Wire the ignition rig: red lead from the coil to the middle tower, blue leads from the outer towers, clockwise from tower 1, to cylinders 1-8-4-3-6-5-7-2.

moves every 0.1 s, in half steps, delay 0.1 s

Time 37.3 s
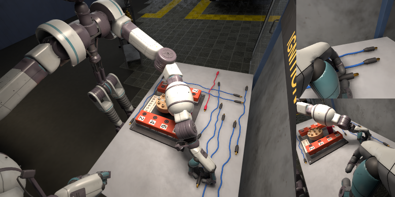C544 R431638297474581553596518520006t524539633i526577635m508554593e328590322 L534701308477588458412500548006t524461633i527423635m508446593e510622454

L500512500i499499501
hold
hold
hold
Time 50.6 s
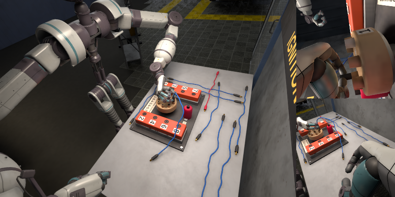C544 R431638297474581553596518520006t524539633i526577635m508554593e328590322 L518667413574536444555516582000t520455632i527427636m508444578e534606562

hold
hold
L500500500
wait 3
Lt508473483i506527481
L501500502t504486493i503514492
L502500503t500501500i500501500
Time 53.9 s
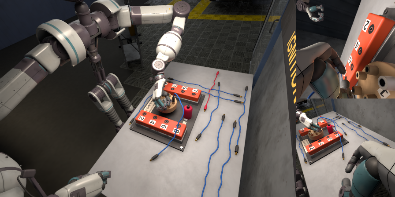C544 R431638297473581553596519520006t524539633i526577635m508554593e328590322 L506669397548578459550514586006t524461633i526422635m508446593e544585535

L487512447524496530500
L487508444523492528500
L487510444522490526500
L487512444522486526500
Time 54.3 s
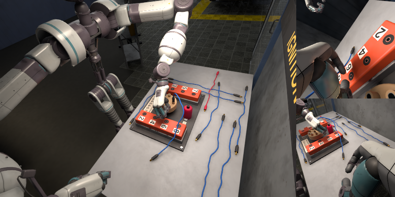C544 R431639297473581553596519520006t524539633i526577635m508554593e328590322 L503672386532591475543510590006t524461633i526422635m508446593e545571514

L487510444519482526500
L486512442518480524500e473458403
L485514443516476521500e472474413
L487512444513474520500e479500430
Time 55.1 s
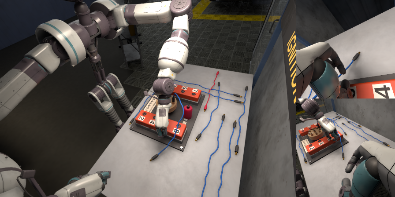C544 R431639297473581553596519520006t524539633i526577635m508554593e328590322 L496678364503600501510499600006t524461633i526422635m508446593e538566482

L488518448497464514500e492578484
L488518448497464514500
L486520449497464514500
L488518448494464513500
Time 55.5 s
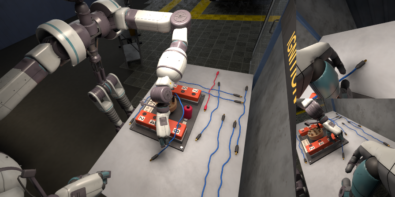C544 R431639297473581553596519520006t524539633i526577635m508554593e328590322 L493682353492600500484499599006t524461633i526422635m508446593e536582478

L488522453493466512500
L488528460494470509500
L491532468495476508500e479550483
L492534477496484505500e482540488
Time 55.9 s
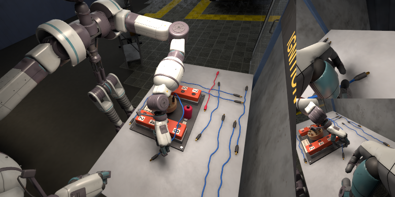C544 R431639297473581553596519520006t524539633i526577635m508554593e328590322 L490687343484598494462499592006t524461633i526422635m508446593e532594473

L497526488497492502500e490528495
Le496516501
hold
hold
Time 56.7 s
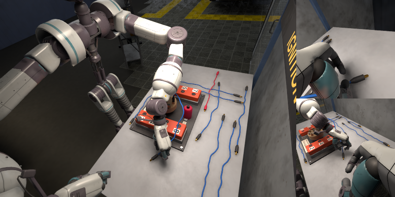C544 R431639297473581553596519520006t524539633i526577635m508554593e328590322 L489691341482598492457500590006t524461633i526422635m508446593e529600471

L469530489
L472530490499500498500
L484528494
L493526497e494516494
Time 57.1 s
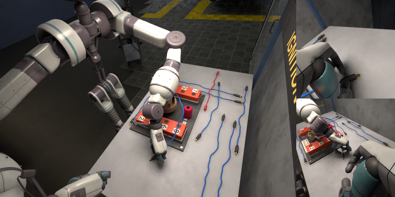C544 R431639297473581553596519520006t524539633i526577635m508554593e328590322 L484697339482598492457500590006t524461633i526422635m508446593e526605468

L500522500e496510498
L501516502e498506501
L504508502
L501504502
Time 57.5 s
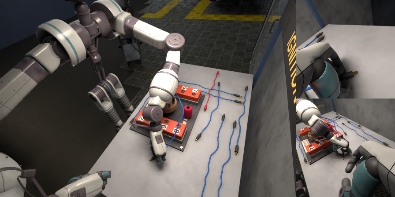C544 R431638297474581553596518520006t524539633i526577635m508554593e328590322 L483701339482598491457500590006t524461633i526422635m508446593e525608467

hold
hold
hold
Lt500497500i500504500
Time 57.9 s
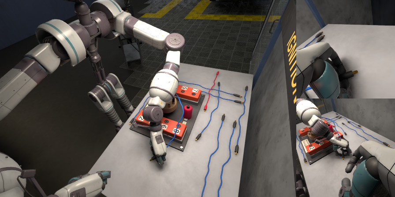C544 R431639297473581553596519520006t524539633i526577635m508554593e328590322 L483701339482598491457500590006t524461633i526422635m508446593e525608468

Lt500496500i500505500
Lt500496500
Lt500501500i500501500
Lt501488494i502512494m500500498
Lt503477487i505522486m500501496
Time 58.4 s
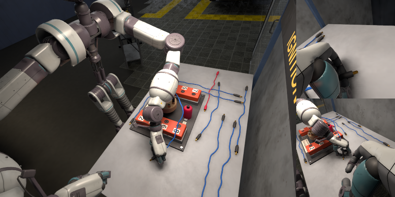C544 R431639297473581553596519520006t524539633i526577635m508554593e328590322 L483701339482598491457500590003t524459634i526425636m508446593e525608468

Lt505470482i507528481
Li506527482m500500496
Lm500500496
Lt505472484i506526483m500500496
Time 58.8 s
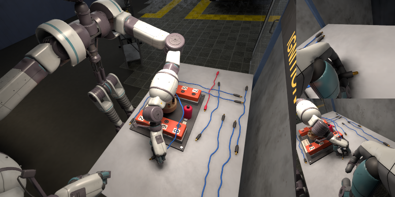C544 R431639297473581553596519520006t524539633i526577635m508554593e328590322 L483701339482598491457500590000t523456631i527428634m509446589e525608468

Lm500500496
Lm500500496
hold
L500496500m500500496
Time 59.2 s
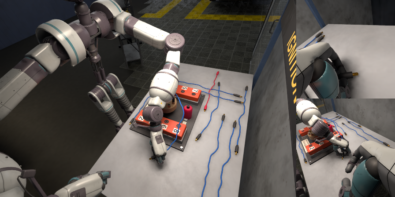C544 R431639297473581553596519520006t524539633i526577635m508554593e328590322 L483701339482598491457500590000t522455631i527428634m509446583e525608468

L500484500
L502468503499502498500
L506454513501506494500m500498499
L512450526502510489500e522446512
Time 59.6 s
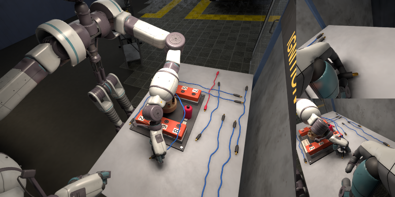C544 R431639297474581553596518520006t524539633i526577635m508554593e328590322 L484698339483598491457501590000t522455631i527428635m509446580e526606468

L519448540503516479500
L525450553504522473500
L528452561505524471500
L529454562504524469500e528430536
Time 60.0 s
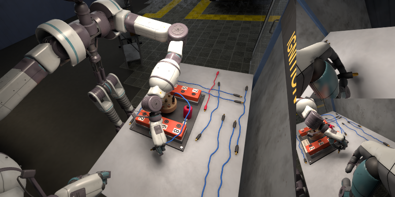C544 R431639297474581553596518520006t524539633i526577635m508554593e328590322 L488688347496600494468504595000t522455631i527428635m509444579e531595473

L529456562501524468500e525432539
L528456561499524469500e526438543
L526458562498522471500e523446547
L526460562496522469500
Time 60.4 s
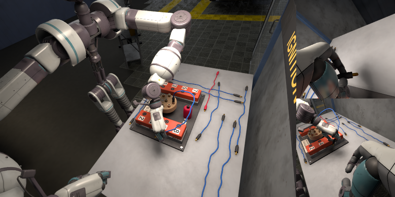C544 R431639297474581553596518520006t524539633i526577635m508554593e328590322 L495678360517598493486510599000t522455631i527428635m509444579e537582481

L525458557496520469500
L524464556496520469500
L520470549494518468500e512472545
L517474544493516467500
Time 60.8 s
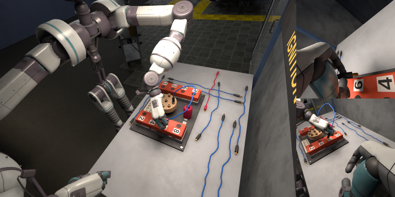C544 R431639297474581553596518520006t524539633i526577635m508554593e328590322 L501670372537592485504514599000t522455631i527428635m509444579e541573493

L511480536493512467500
L510486530493510467500
L504492521492508465500e501508502
L503494515490506463500
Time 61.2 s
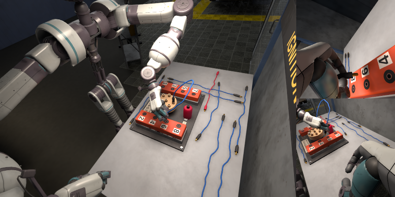C544 R431639297474581553596519520006t524539633i526577635m508554593e328590322 L504665379556579475518517597000t522455631i527428635m509444579e543572499

L499500510490504463500
L497504507490504463500e494528476
L496506505490504463500
L498504504490502466500
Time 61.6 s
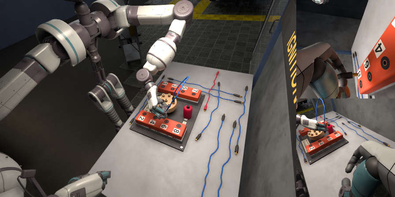C544 R431639297473581553596519520006t524539633i526577635m508554593e328590322 L505663381573561468526519595000t522455631i527428635m509444579e542576497

L498504504490502473500
L497504502493502478500e496534493
hold
hold
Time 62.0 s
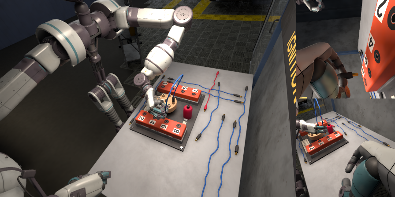C544 R431639297473581553596519520006t524539633i526577635m508554593e328590322 L505663382582543463532519593000t522455631i527428635m509444579e541582494

hold
hold
hold
L501500502
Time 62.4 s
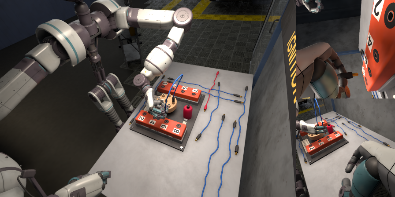C544 R431639297473581553596519520006t524539633i526577635m508554593e328590322 L505663382583541463532518593000t522455631i527428635m509444579e541583493

L501502502
hold
hold
hold
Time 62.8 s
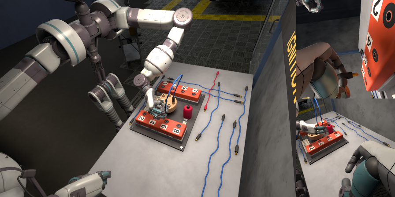C544 R431639297473581553596519520006t524539633i526577635m508554593e328590322 L505663382583541463532518593000t522455631i527428635m509444579e541584494

L502508496496500501500
L506516494494500502500
L506526494495500503500
L504526495495500503500
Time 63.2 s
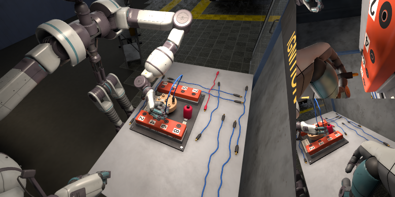C544 R431639297473581553596519520006t524539633i526577635m508554593e328590322 L506666381583541462532521592000t522455631i527428635m509444579e541586494

L502528499
L500524500e497532509
L500518500e498534516
L500512500e499532517
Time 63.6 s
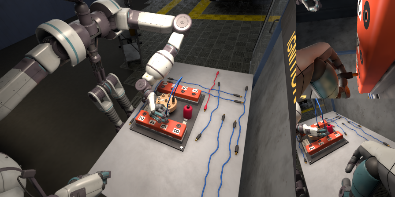C544 R431639297474581553596519520006t524539633i526577635m508554593e328590322 L506671381582541461532523592000t522455631i527428635m509444579e540592495

Le498518511
hold
hold
hold
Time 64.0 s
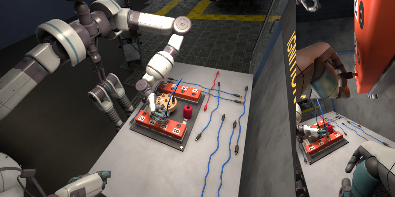C544 R431638297474581553596518520006t524539633i526577635m508554593e328590322 L506672381582541461532523592000t521455631i527428635m509444579e540596498

L500502500
hold
L501502502
L501506502
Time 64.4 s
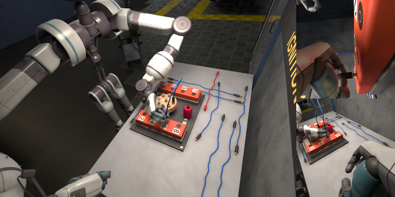C544 R431639297473581553596519520006t524539633i526577635m508554593e328590322 L506672381582541461532523592000t521455631i527428635m509444579e540596498

L501510502497500499500
L501512502496500501500
L502514503
L502516503498500501500
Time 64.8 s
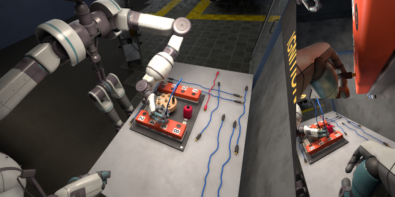C544 R431639297473581553596519520006t524539633i526577635m508554593e328590322 L506673381582541460532525591000t521455631i527427635m509444579e540598499

L502516503
L502518503
L502522503
L502526503
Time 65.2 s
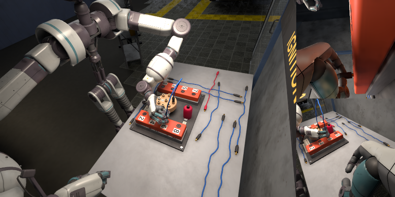C544 R430639297473581553596519520006t524539633i526577635m508554593e328590322 L506674381582541460531527591000t520454630i527427635m509444579e540599499

L502528503e497512495
L505530504e498512494
L503524505e498510497
Lt510477488i507528480m500500499
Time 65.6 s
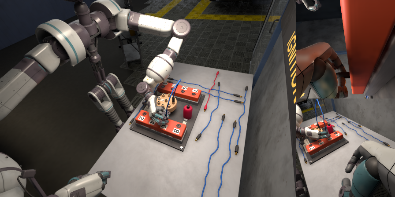C544 R430639297473581553596519520006t524539633i526577635m508554593e328590322 L506676381582541460531527591000t518451628i527426636m509444579e539601499

hold
hold
L501518504
L501508504
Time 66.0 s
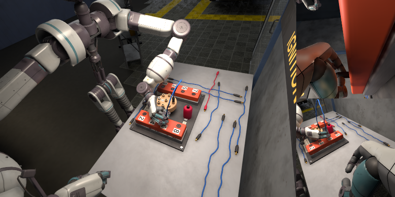C544 R430639297473581553596519520006t524539633i526577635m508554593e328590322 L506676381582541460531527591000t518451628i527426636m509444579e539601499

L501498504
L501496504
Lt510477489i507530480
hold
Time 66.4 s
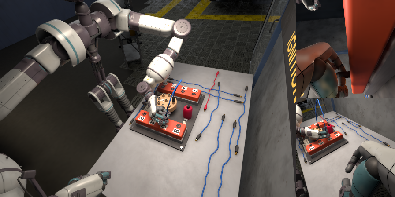C544 R431639297473581553596519520006t524539633i526577635m508554593e328590322 L507676381582542461531526591000t519451628i527426636m509444578e540601499

hold
hold
L498498501
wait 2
L500500500
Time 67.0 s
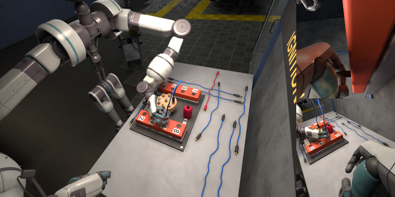C544 R431638297474581553596518520006t524539633i526577635m508554593e328590322 L507676381582541460531526591000t521451628i527427637m509444578e540600499

hold
L498500501
Lt507477489i507529478
hold
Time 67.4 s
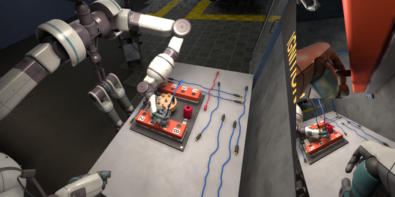C544 R431638297474581553596518520006t524539633i526577635m508554593e328590322 L508675381582540460531526591000t522450628i527429637m509444578e540600499

Lt507478489i507527479m500500501
L491502504t505488495i504516487m500499504
Lt503504501i501499496m500504509
L486504504t502513504i499490500m500502516
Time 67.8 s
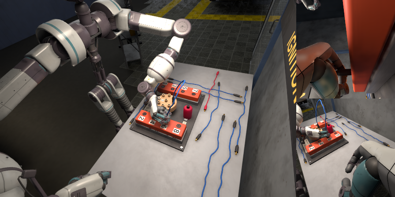C544 R431639297473581553596519520006t524539633i526577635m508554593e328590322 L508675381583540460531526591000t522448630i527432636m509444578e540600500

L486504504t502515504i499490499m500501516
Lt501513503i499493497m500498514
Lt500505501m500497509
Lt500499500i500501498m500498507
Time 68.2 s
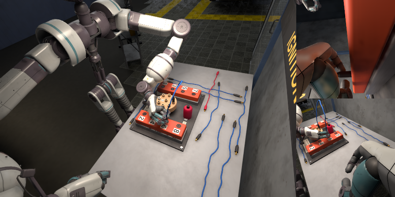C544 R430638297474581553596518520006t524539633i526577635m508554593e328590322 L506675381582541460532526591010t524463633i526419636m509446592e540600500

Li500502499
Lt500498500i500503499
L503504498i501504499m499498504
L494500502i501505499
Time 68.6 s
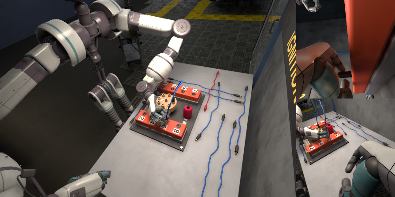C544 R431638297474581553596518520006t524539633i526577635m508554593e328590322 L506675382582541460532526591008t524461633i526419635m509446594e540600500

L484494505m499498503
L476488506502500503500i500505499m500499501
L469480501506500506500m500500498e499484484
L469476482511500514500i500503500e500468471
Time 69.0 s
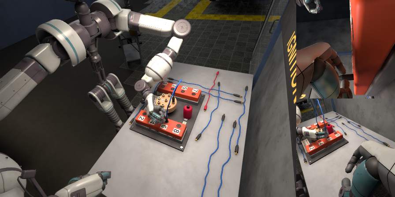C544 R431639297473581553596519520006t524539633i526577635m508554593e328590322 L502674382581542460531526591007t524461634i526423634m508444597e540601500

L473476463519500521500i500500501m500501497e500458464
L477476450523500528500i500498501e500452460
L480476446524500530500m500501498e499446458
L486474449522498531500e498442463
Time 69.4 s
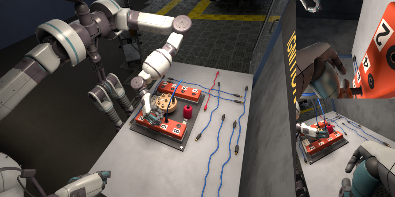C544 R431639297473581553596519520006t524539633i526577635m508554593e328590322 L497669375574559467528518594006t524461634i527423635m508445594e539593492

L494476454522498531500e496442469
L504478459523496532500e496440476
L512482464522496534500e498444482
L521482467520494535500e500444488
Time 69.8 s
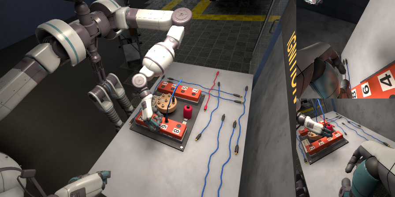C544 R431638297473581553596519520006t524539633i526577635m508554593e328590322 L495665366559578480523507597006t524461634i527423635m508446593e539581485

L530486473520492535500
L538484478520492535500
L546486482520492535500
L551490486519490533500
